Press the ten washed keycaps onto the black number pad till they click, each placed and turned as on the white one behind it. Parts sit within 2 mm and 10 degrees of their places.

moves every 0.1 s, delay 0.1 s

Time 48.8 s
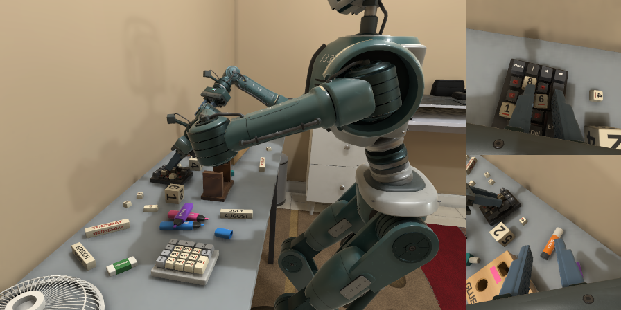C520 R472569546444564448432500573029e569570569 L453594486441578519531500595022e493546401

hold
L500498500
hold
hold
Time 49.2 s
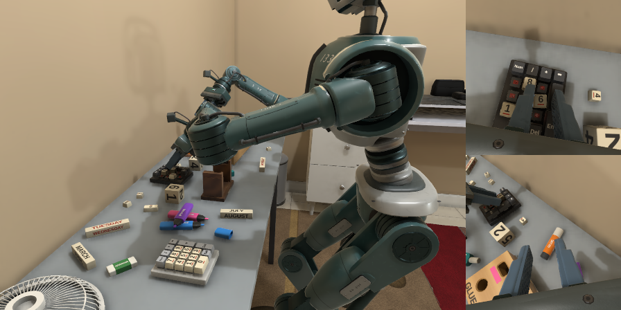C520 R472569546444564448432500573029e569570569 L453593486441578519531500595022e493546401

hold
L500500500500500500478
hold
hold
hold
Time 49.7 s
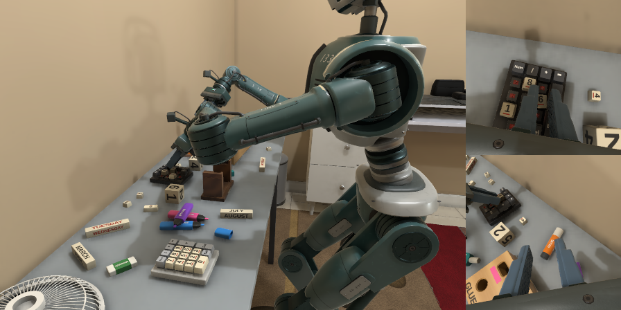C520 R472569546444564448432500573029e569570569 L453593486441578519531500595005e493546401

hold
hold
L500501500
L500502500
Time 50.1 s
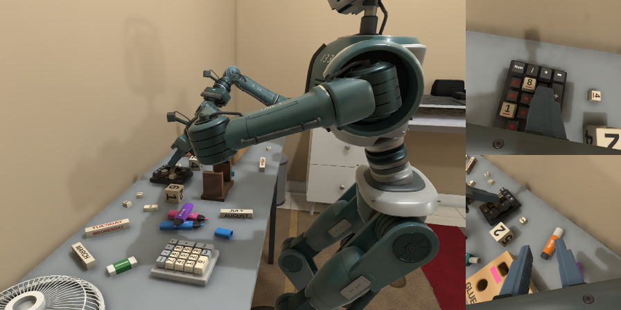C520 R472569546444564448432500573029e569570569 L453593486441578519531500595000e493546401

L500503500
L500504500
L500503500
hold
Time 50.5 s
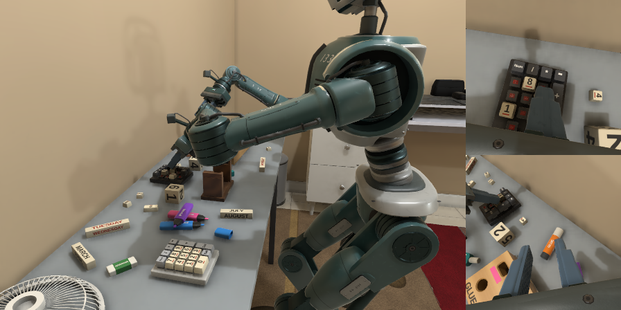C520 R472569546444564448432500573029e569570569 L453594486441578519531500595000e493546401

L500502500500502499500
L500502500500506499500
L500502500500510500500
L501502500500511500500
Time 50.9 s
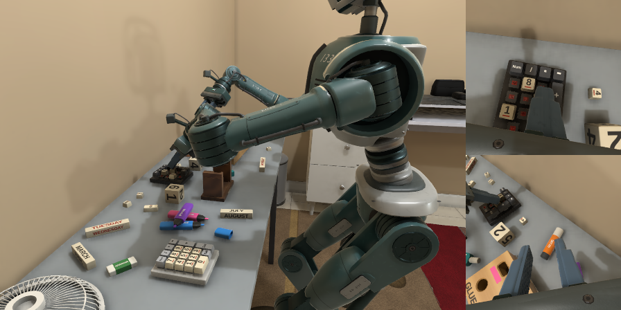C520 R472569546444564448432500573029e569570569 L453594486443578524539500592000e493546398

L501502500500508500500
L500502500
L500501500
L500498500
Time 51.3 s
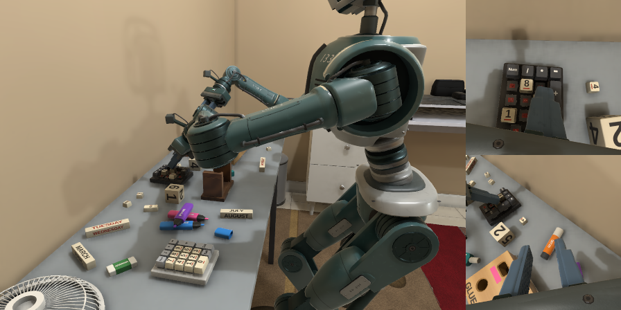C520 R472569546444564448432500573029e569570569 L453594486444578528545500589000e493546396

L500497500500498499522
L499496500500494500500
L499498499500490500500
L500499499500489500500
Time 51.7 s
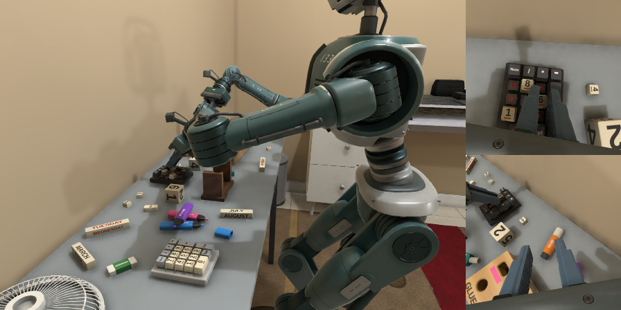C520 R472569546444564448432500573029e569570569 L453593486442578523537500593021e493546399

L500500499500492500500
hold
hold
hold
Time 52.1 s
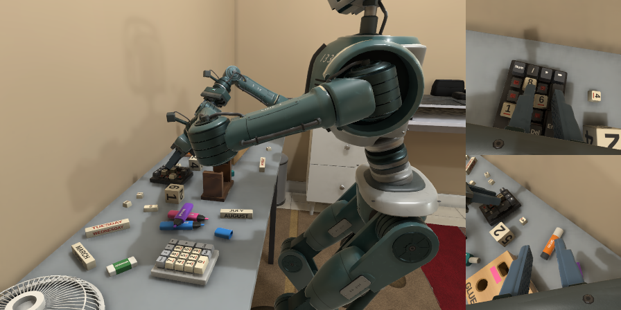C520 R472569546444564448432500573029e569570569 L453593485441578519530500595022e493546400

L500500501500500500478
hold
L500500500
hold
hold
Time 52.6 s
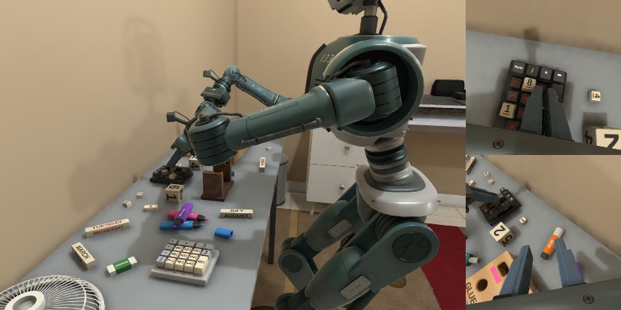C520 R472569546444564448432500573029e569570569 L453593486441578519530500595000e493546401

hold
L500501500
L500502500
L500503500
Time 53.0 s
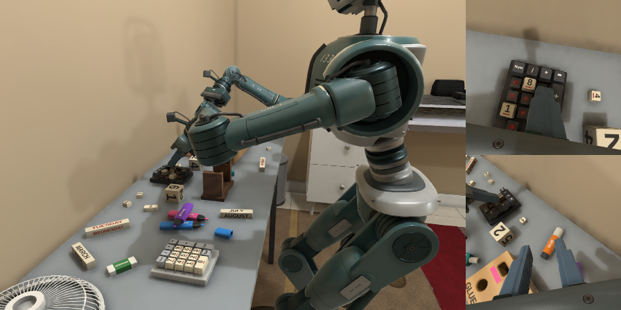C520 R472569546444564448432500573029e569570569 L453593486441578519530500595000e493546401

L500504500
L500503500
hold
L500502500499501500500
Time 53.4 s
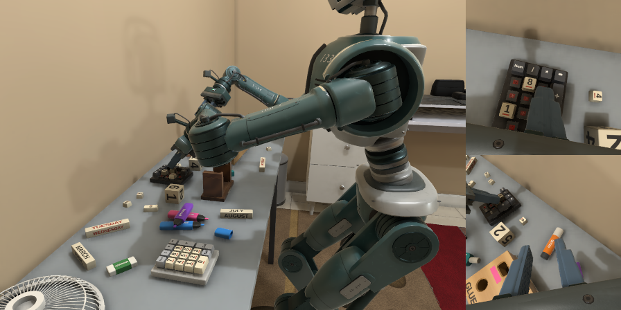C520 R472569546444564448432500573029e569570569 L453594486441578519530500595000e493547401

L501502500500504500500
L501504500500505500500
L500507500
L500511500
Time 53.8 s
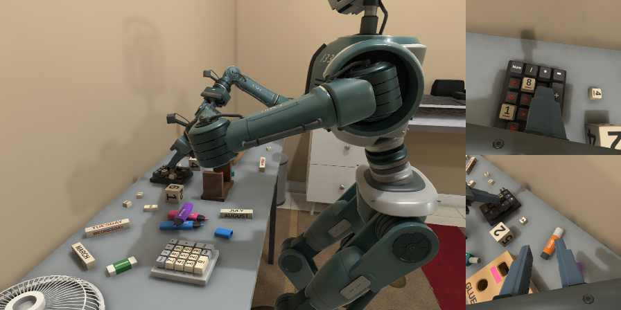C520 R472569546444564448432500573029e569570569 L453594486441578522535500594000e493547399

L501516499
L501519499
hold
hold
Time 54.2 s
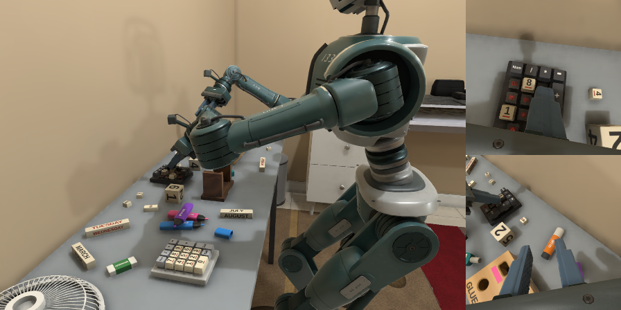C520 R473569545443564448432500573029e569570569 L453594486440576522535500594000e493547399

L501508500
L501498499e498494500
L501489499e497490498
L500480496500500499529e497489495
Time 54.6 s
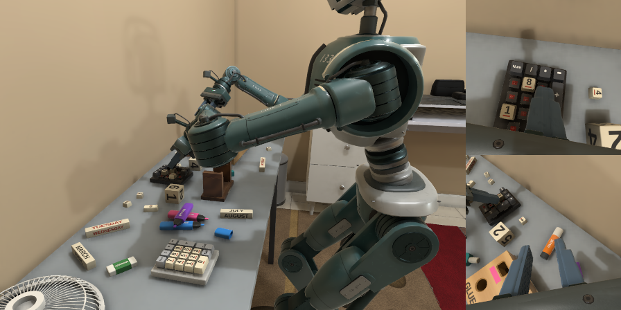C520 R472569546444564448432500573029e569570569 L453592486441578522535500594000e493545399

L501474488500497499500e497487490
L502472479500494500500
L503476468500492500500
L505483459500491500500
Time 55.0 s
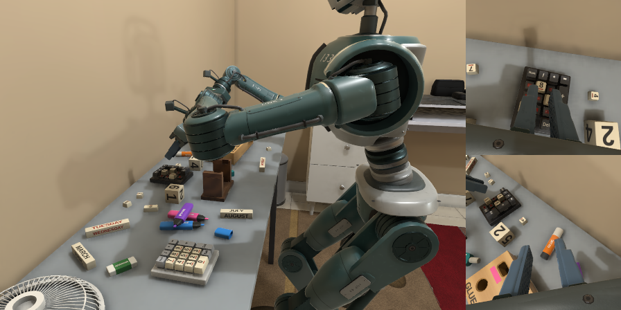C520 R472569546444564448432500573029e569570569 L454581476440578517528500596024e492540392

L505490455500490500500
L505495454500490500500
L506499453499489500500
L506502454499489500500
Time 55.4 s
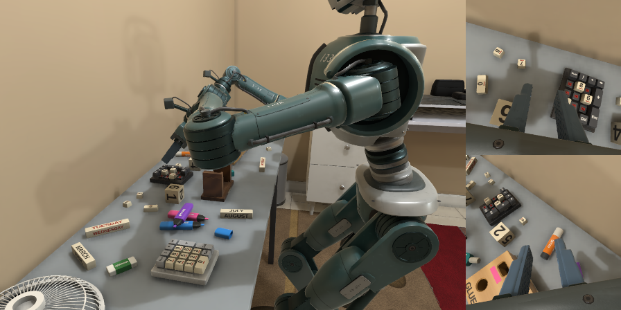C520 R472569546444564448432500573029e569570569 L456578456438578508512500599029e495539377

L505506457500490500500e512498469
L505509461500490500500
L504511469499492500500
L502513478499494500500
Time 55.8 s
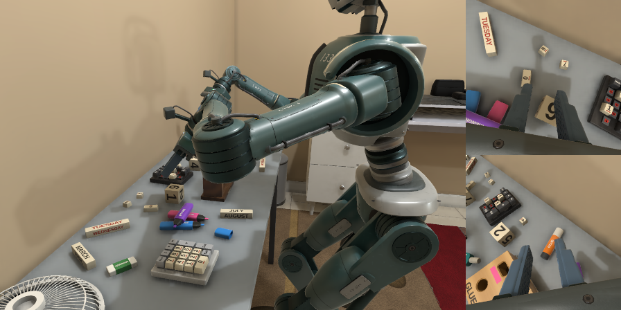C520 R472569546444564448432500573029e569570569 L458581439437578499498500600029e500540365

L501511488500496500500
L501507494
L501504498
hold
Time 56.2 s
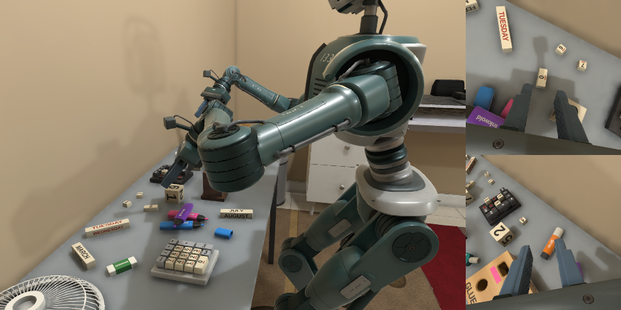C520 R472569546444564448432500573029e569570569 L459585435437578497495500600029e502541362

hold
hold
L492503499500499500500
L483508499
L477515499500498500500
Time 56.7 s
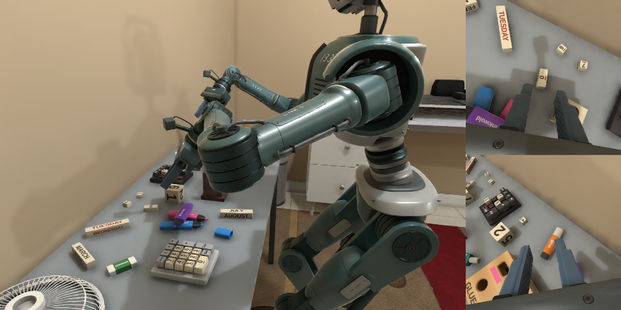C520 R472569546444564448432500573029e569570569 L456586435437578496494500600029e501541363

L475521499500498500500
L481522500500498500500
L489521499
L495517500
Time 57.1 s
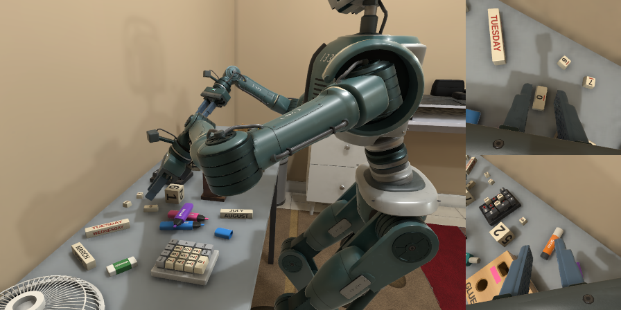C520 R472569546444564448432500573029e569570569 L447595435438578494491500600029e501545366

L499513500
L500509500
L500506500
L500503500
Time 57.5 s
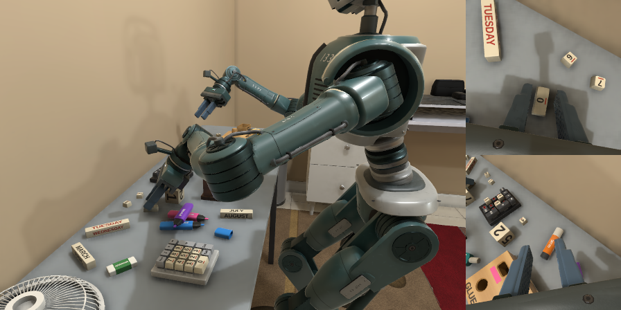C520 R472569546444564448432500573029e569570569 L446600435438578494491500600029e501547367

hold
hold
L500499500500500500496
L500499500500499500481
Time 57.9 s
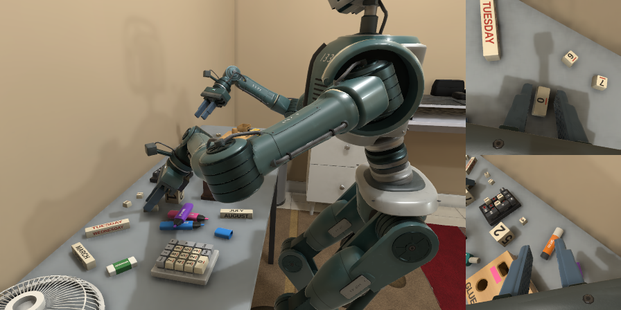C520 R472569546444564448432500573029e569570569 L446601435438578494491500600026e501547367

hold
L500500500500500500500
hold
hold
L500500500500500500495
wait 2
L500490501e497492499
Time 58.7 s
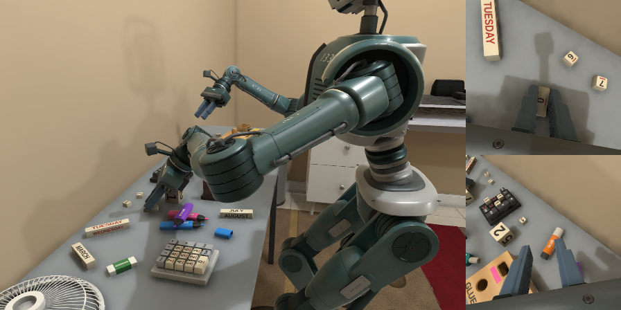C520 R472569546444564448432500573029e569570569 L446600435438578494490500600015e501547367

L501479502500501500500
L502473503500506500500
L502473506500512500500
L502477508500516500500
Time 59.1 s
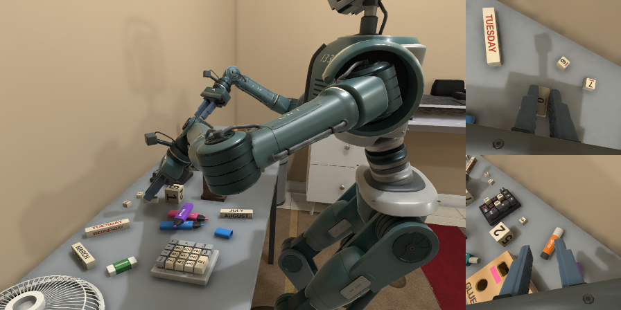C520 R472569546444564448432500573029e569570569 L447591436437578498497500600015e501542364

L503482509500517500500
L504486510500517500500
L504489511501518500500
L503491511501518500500
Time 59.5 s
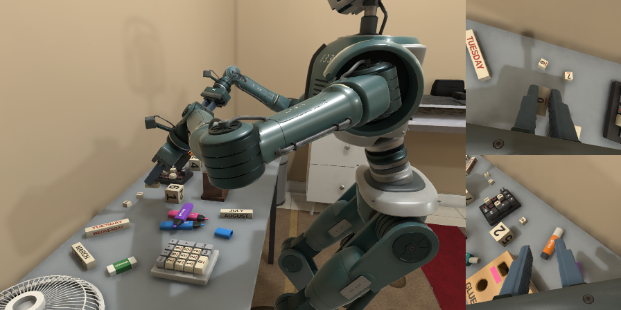C520 R472569546444564448432500573029e569570569 L448584440439578514523500597015e502538359

L503493510500518500500
L504494510500518500500
L504495511501518500500
L504496511501517500500e501492497
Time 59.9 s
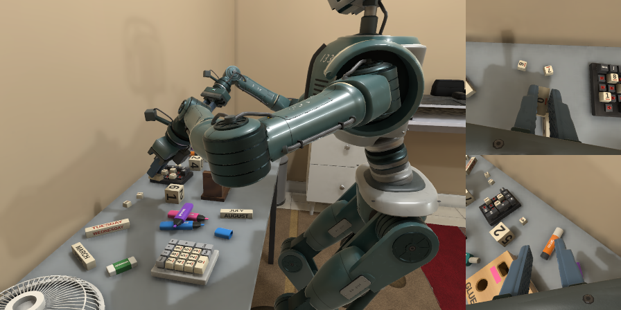C520 R472569546444564448432500573029e569570569 L450580445445578531549500587015e504536356

L504496511500517500500
L504497511500518500500
L504498511500518500500
L504498510500518500500
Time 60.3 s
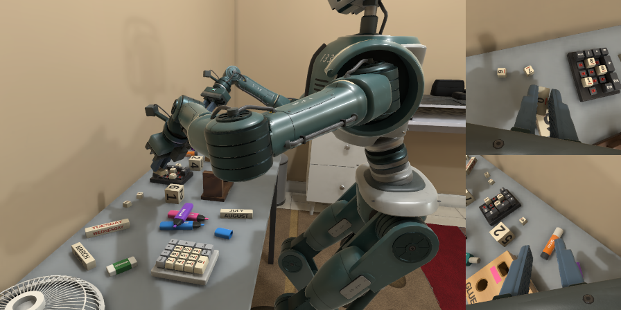C520 R472569546444564448432500573029e569570569 L452579450455578545571500571015e504533356

L504499511500518500500
L504500511500518500500
L504499511501518500500
L504499510501518500500
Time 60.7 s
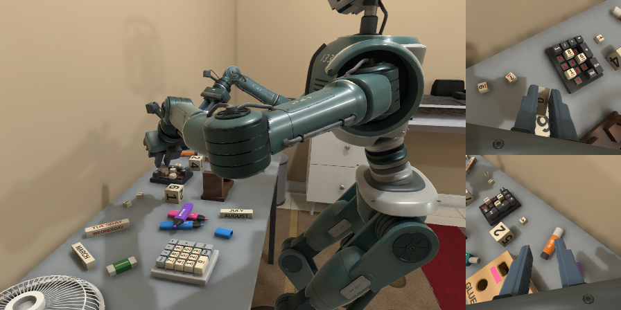C520 R472569546444564448432500573029e569570569 L454579455469578555587500549015e503533357

L504501510500518500500
L505502511500518500500
L504502510500517500500
L504501510500518500500
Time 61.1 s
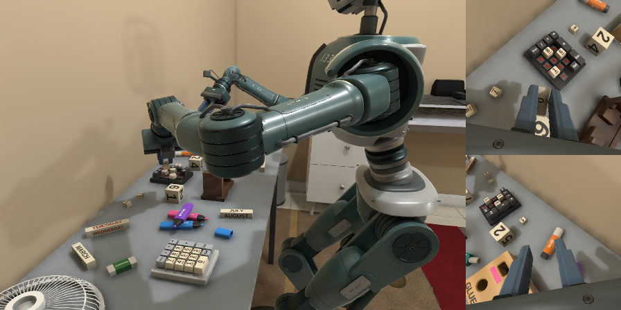C520 R472569546444564448432500573029e569570569 L456579459486578562597499523015e501535361

L504502510500518500500
L504503509500518500500
L503504509500518501500
L503505508500516501500
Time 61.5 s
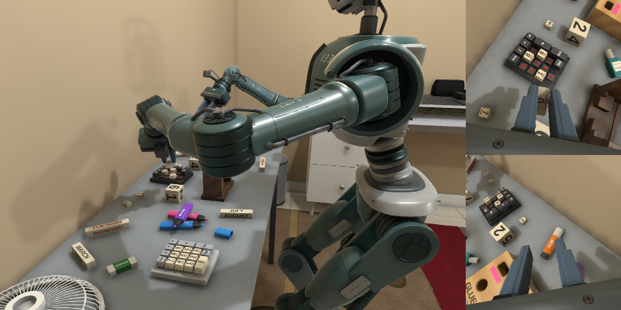C520 R472569546444564448432500573029e569570569 L457580463503578563600499495015e498537368

L503505507500515500500
L502505505500512500500
L502506504500509500500
L501505503500507500500
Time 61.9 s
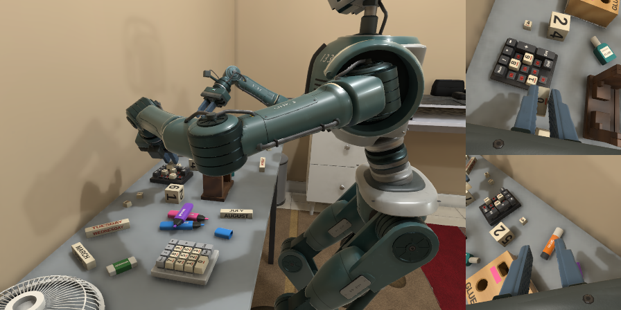C520 R472569546444564448432500573029e569570569 L459582466516578561597500475015e496539374

L500503502500504500500
hold
hold
hold
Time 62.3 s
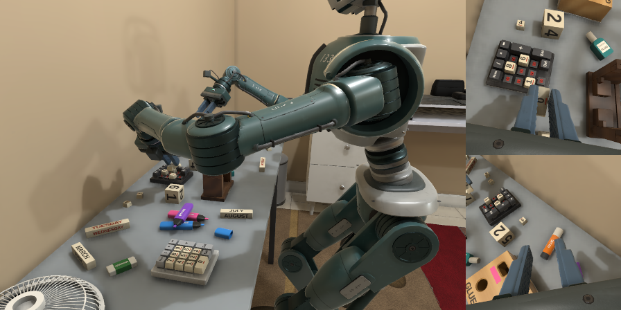C520 R472569546444564448432500573029e569570569 L459583467519578560595500470015e495540376

L503504509
L506508518
L507512521e496502514
L506514519
L504515513
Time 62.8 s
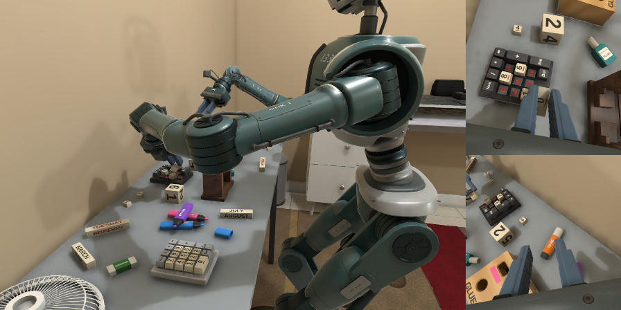C520 R472569546444564448432500573029e569570569 L461587474520578560595499470015e494541381

L502515506
L501510502
L501506500
L500503500
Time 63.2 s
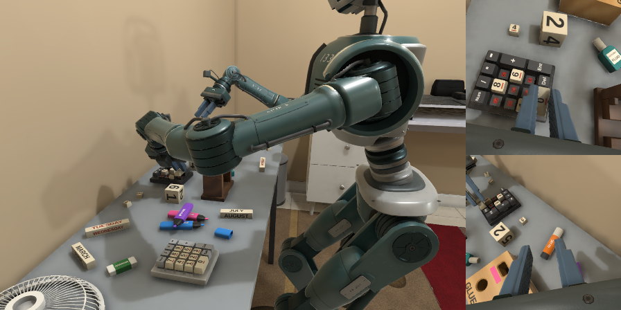C520 R472569546444564448432500573029e569570569 L462593477519578560595500470015e494544383

hold
hold
L499501500
L499502500
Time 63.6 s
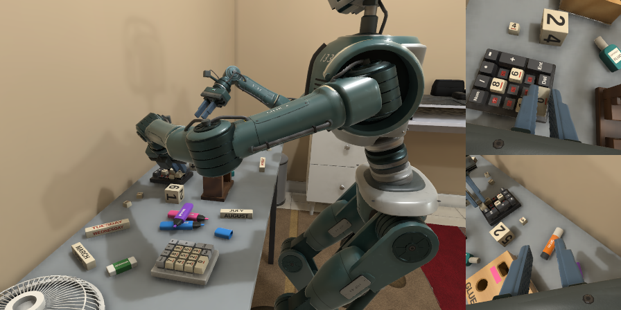C520 R472569546444564448432500573029e569570569 L462594477519578560595500470015e494544383

L500502500
L500501500500500500510
L500501500500500500508
hold
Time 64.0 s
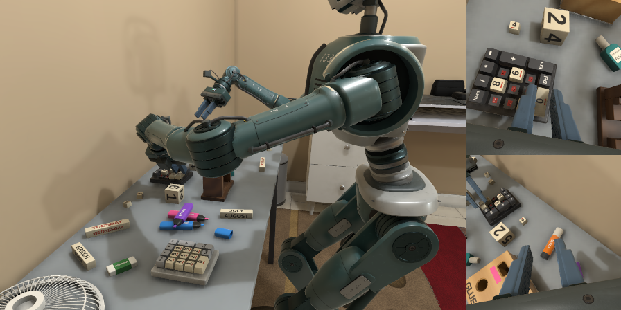C520 R472569546444564448432500573029e569570569 L462594477519578560595500470023e494544383

hold
hold
L500498500
L500496500
L499496500
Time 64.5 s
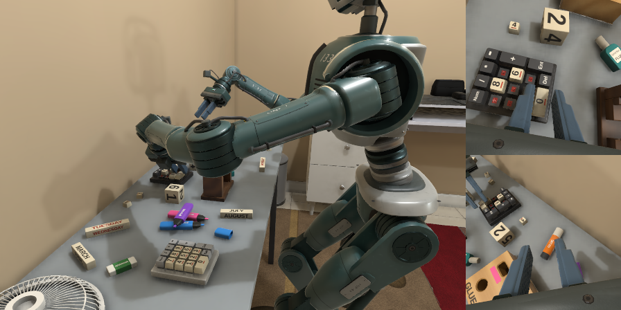C520 R472569546444564448432500573029e569570569 L462593477519578560595500470023e494544383

hold
L500499500
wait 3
L500500500500500500477
hold
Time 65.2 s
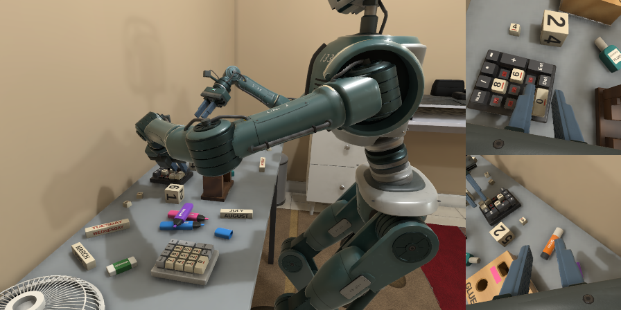C520 R472569546444564448432500573029e569570569 L462593477519578560595500470023e494543383

L500501499
hold
L500500500
hold
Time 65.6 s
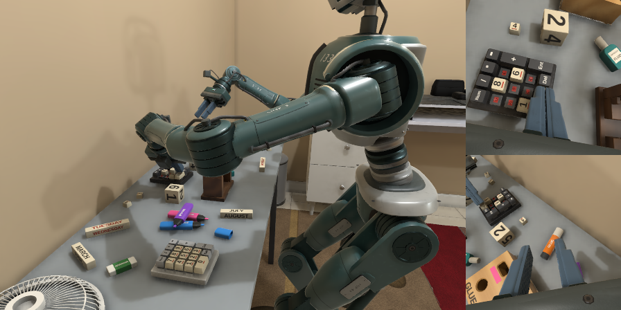C520 R472569546444564448432500573029e569570569 L462593477519578560595500470000e494544383

L500500500
L500502500
L500505500
L500510500
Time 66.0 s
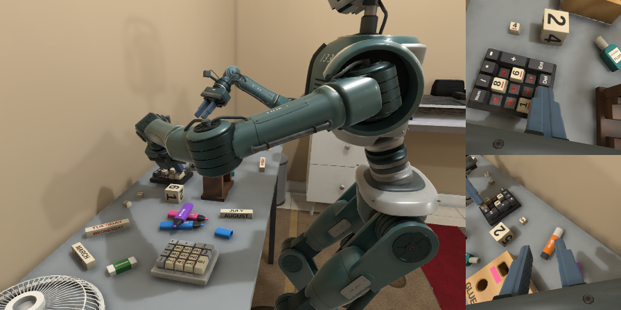C520 R472569546444564448432500573029e569570569 L462594477519578560595500470000e494544383

L500512500
L500518499
L500520499
hold
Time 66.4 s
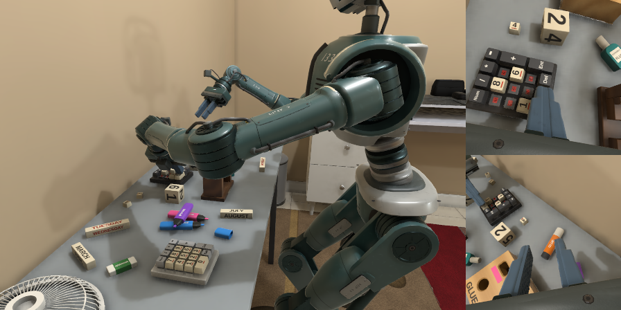C520 R473569545443564448432500573029e569570569 L462594477519576562595501470000e495545383

hold
L500509500
L500499499
L499489498498499500500
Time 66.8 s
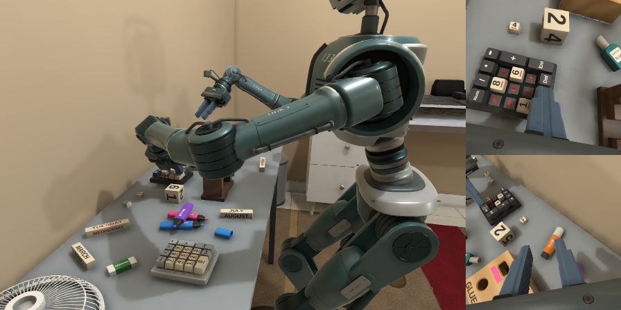C520 R472569546444564448432500573029e569570569 L462594477520577560595499470000e494545383

L497480497499497500529
L496479493500492500500
L494482488500487500500
L492486484500485500500
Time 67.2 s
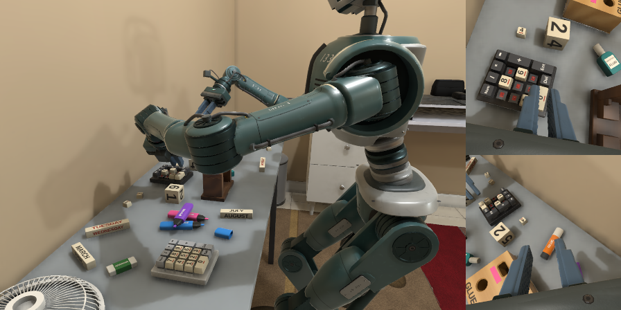C520 R472569546444564448432500573029e569570569 L460586474512578562598499481021e495540377

L491489483500484500500
L491493483500483500500
L490494482500483500500
L490496482500483500500
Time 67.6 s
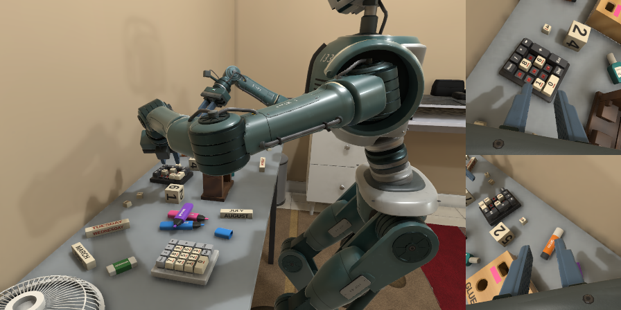C520 R472569546444564448432500573029e569570569 L456582466496577563600499507029e498537368

L490498482499483500500
L490499481499483500500
L490499481500483500500
L490500481500483500500e507491486
